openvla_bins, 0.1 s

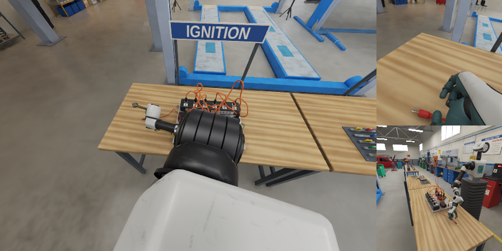R -293 -74 894, -47 49 73, 4 -82 57, 13, tips 17 27 106, 17 67 108, 6 43 74, -10 41 66, -21 39 60. Base. Head -73 55. Camera 735, 0 -57 -82

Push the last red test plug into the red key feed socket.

128 129 126 129 128 128 36 128 128 128 128 128 128 128 128 128 128 128 128 128 128 128 128 128 128 128 128
